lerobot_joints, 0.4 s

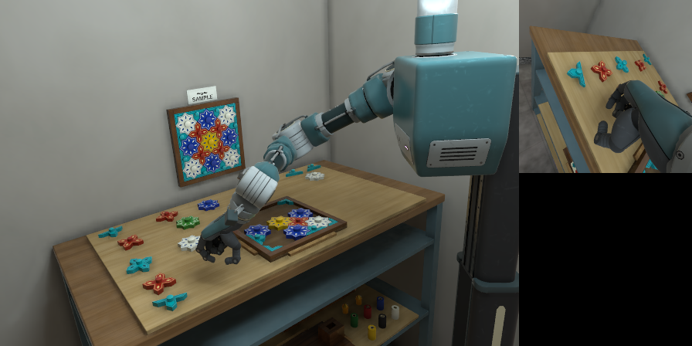R joints 61 20 -87 101 26 -91 94, 520 42 79, -1 0 -100, 97 -23 -1, 14, tips 18 26 106, 17 67 108, 6 43 74, -10 40 66, -22 39 60. Torso joints 828. Base. Camera 292 830 580, 14 -93 -33, -99 -12 -8
{"j1.pos": 61.4, "j2.pos": 19.7, "j3.pos": -86.7, "j4.pos": 101.2, "j5.pos": 26.0, "j6.pos": -91.5, "j7.pos": 94.0, "grip.pos": 14, "thumb_x.pos": 17.6, "thumb_y.pos": 26.5, "thumb_z.pos": 106.3, "index_x.pos": 17.4, "index_y.pos": 67.3, "index_z.pos": 107.6, "middle_x.pos": 6.2, "middle_y.pos": 43.1, "middle_z.pos": 74.5, "ring_x.pos": -9.7, "ring_y.pos": 40.0, "ring_z.pos": 65.6, "little_x.pos": -21.6, "little_y.pos": 39.0, "little_z.pos": 59.9, "t1.pos": 828.0, "forward.pos": 0.0, "left.pos": 0.0, "turn_left.pos": 0.0}

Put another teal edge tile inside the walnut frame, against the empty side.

{"j1.pos": 61.9, "j2.pos": 14.0, "j3.pos": -85.2, "j4.pos": 90.0, "j5.pos": 26.5, "j6.pos": -88.5, "j7.pos": 91.8, "grip.pos": 12, "thumb_x.pos": 17.6, "thumb_y.pos": 28.5, "thumb_z.pos": 105.8, "index_x.pos": 17.3, "index_y.pos": 65.8, "index_z.pos": 107.1, "middle_x.pos": 6.1, "middle_y.pos": 43.3, "middle_z.pos": 73.8, "ring_x.pos": -9.8, "ring_y.pos": 40.0, "ring_z.pos": 65.7, "little_x.pos": -20.6, "little_y.pos": 39.0, "little_z.pos": 58.9, "t1.pos": 828.0, "forward.pos": 0.0, "left.pos": 0.0, "turn_left.pos": 0.0}
